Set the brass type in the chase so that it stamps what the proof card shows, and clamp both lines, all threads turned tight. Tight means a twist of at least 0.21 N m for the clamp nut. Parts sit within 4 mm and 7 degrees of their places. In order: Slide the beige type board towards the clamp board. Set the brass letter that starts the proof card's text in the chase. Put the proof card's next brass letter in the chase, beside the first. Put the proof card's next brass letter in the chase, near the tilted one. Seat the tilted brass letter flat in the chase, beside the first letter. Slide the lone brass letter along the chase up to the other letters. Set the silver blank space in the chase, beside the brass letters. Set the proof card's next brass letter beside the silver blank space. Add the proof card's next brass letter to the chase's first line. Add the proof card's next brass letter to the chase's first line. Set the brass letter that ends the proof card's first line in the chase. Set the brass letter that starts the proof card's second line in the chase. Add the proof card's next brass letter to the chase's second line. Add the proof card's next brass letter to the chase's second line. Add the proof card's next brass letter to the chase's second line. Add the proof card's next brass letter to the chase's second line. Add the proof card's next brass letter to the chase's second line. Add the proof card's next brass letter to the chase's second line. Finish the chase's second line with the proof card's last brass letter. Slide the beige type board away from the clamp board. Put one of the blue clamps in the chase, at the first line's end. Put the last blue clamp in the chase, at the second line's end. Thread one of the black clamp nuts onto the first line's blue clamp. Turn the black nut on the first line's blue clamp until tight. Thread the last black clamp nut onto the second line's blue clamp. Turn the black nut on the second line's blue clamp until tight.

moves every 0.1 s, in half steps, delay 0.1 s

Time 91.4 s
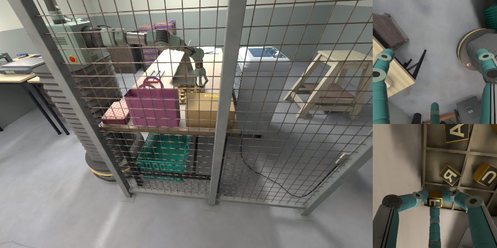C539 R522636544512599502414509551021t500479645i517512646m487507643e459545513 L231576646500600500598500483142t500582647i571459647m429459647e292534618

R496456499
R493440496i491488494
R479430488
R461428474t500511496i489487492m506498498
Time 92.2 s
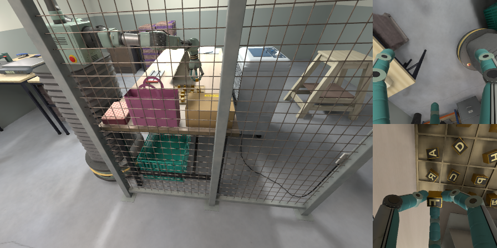C539 R511617536512599502415509552021t500479645i517511645m488506643e456542489 L231576646500600500598500483142t500582647i571459647m429459647e292534618

R355456446m508496496
R348470461499504501500
R343482487e459494433
R342490514500504503500e475500462
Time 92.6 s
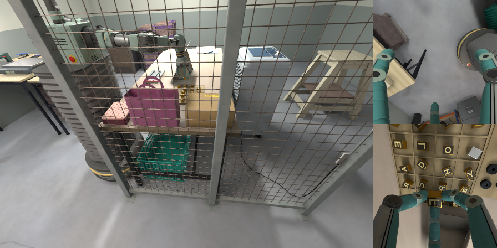C539 R484610527513599502417510554020t500479646i517510645m488506643e445540464 L231576646500600500598500483142t500582647i571459647m429459647e292534618

R348494548500504503500e500508500
R357498573e525506538
R370500597500504503500t500515493i486483489e546506576
R381500611e558508607
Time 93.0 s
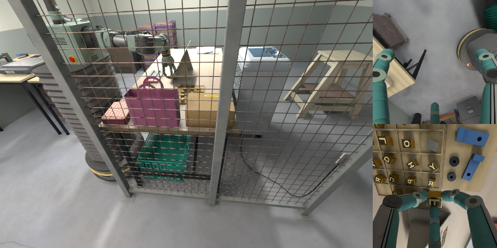C539 R460610537513599502418510556020t500479646i517510645m488506643e447541467 L231576646500600500598500483142t500582647i571459647m429459647e292534618

R392498620m507497497
R400498626500502500500
R404500627500504500500
R407504630
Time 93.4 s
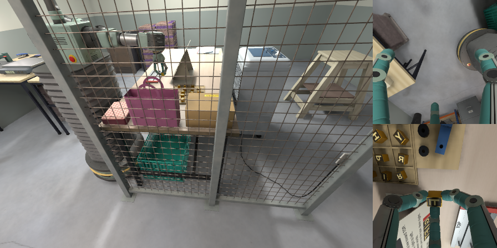C539 R442610559513599501419510557021t500479646i518510645m489507643e457541492 L231576646500600500598500483142t500582647i571459647m429459647e292534618

R406518629501504501500
R407538624501504501500
R414564609501504501500
R426580587i485483488m505497497
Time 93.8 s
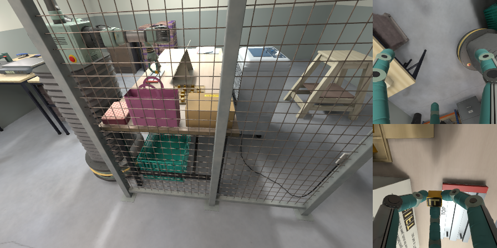C539 R427616580512599501420510559021t500479646i518510645m489507643e459540523 L231576646500600500598500483142t500582647i571459647m429459647e293534618

R446572556501502501500
R467550532
R483524512
hold
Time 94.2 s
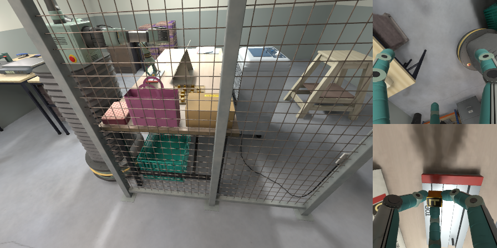C539 R420626587512599501421509560021t500479646i518510645m489507643e456544536 L231576646500600500598500483142t500582647i571459647m429459647e293534618

hold
R499496499
Rm504497498
hold
hold
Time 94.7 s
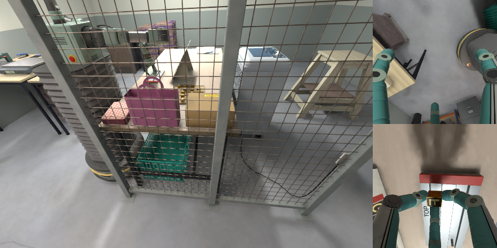C539 R420627588512599501421509560021t500479646i518510645m488506643e456544537 L231576646500600500598500483142t500582647i571459647m429459647e293534618

hold
R501496499
hold
hold
hold
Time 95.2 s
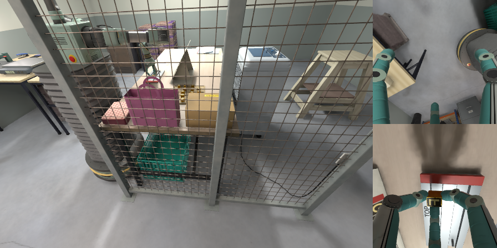C539 R420627588512599501421509560021t500479646i518510645m488506643e456544536 L231576646500600500598500483142t500582647i571459647m429459647e293534618

hold
R497500500496504499500i485482488m503498498
R497504500493506499500
R497506500490508496500
R497508500491508497500
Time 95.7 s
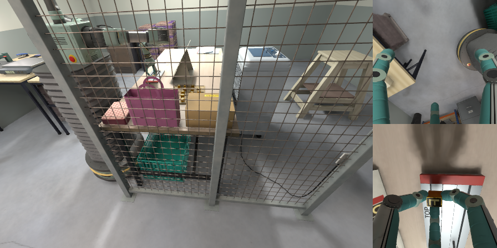C539 R420628588512599498422511562021t500479646i518510645m488507643e455545539 L231576646500600500598500483142t500582647i571459647m429459647e293534618

R496514499
R497522497496502499500e493506521
R499524496
R497520497m503498499
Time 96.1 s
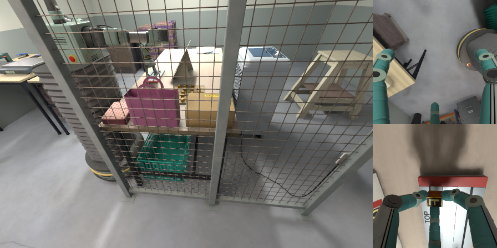C539 R420631588513599494424514563021t500479646i518510645m488507643e454546542 L231576646500600500598500483142t500582647i571459647m429459647e293534618

R499512499
R497506497
R497500494
R497498492t500512494i488486491m502498499
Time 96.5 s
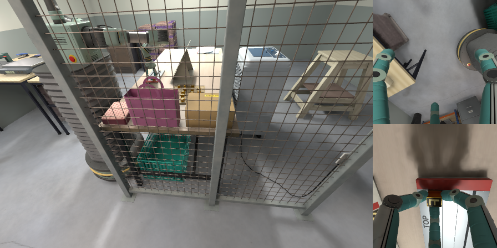C539 R420634588513599494424514563021t500479646i518510645m488507644e454547542 L231576646500600500598500483142t500582647i571459647m429459647e293534618

Rt500504499i496495498m501499500
Rt500499500i501500500m499500500
Rt500498500i502501500m498501500
Rt500498500
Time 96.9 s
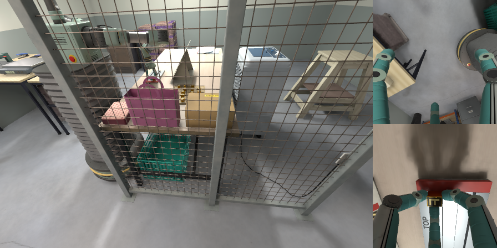C539 R420634587513599494424514563025t500477646i520511646m487507644e454547542 L231576646500600500598500483142t500582647i571459647m429459647e293534618

Rm498501500
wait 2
R499492499
R499484499
R497470497
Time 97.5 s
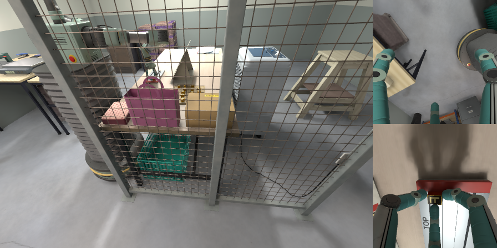C539 R420633587513599494424514563027t500475646i520512645m485508644e454546541 L231576646500600500598500483142t500582647i571459647m429459647e293534618

R498460493t500501500
R505460474501500501500m497502501
R518468450t500499500i501501501m495504502
R534480413501500504500i502501501m494504502
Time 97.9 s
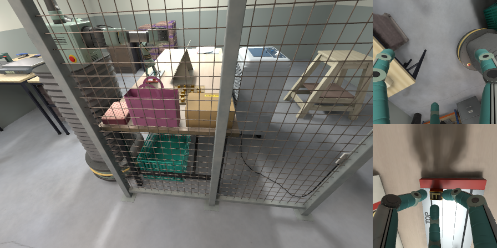C539 R421628585513599495424514563027t500476646i520511645m484509644e456544536 L231576646500600500598500483142t500582647i571459647m429459647e293534618

R548490382501498504500
R563496360502496507500m497502501
R571498352502496507500
R580496354502496507500
